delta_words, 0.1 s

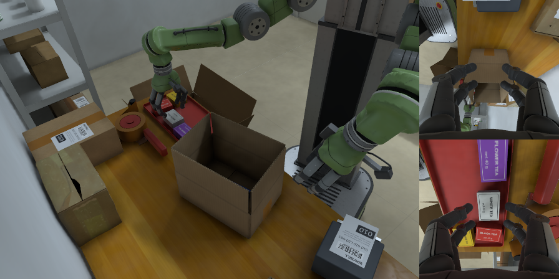R -189 716 934, 1 100 0, -80 1 -59, 56, tips 19 -36 147, 18 36 147, -18 36 146, -18 -36 147. L 177 546 458, -34 91 26, -60 0 -80, 44, tips 19 30 147, 18 -30 146, -18 -30 147, -18 31 146. Base. Camera 1536, -5 69 73, 100 7 0

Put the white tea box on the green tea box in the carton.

R down 7 tipaway 0 open 1t500500500i500500500m500500500r500500500 L right 0 open 1t500500500i500500500m500500500r500500500 B500500500
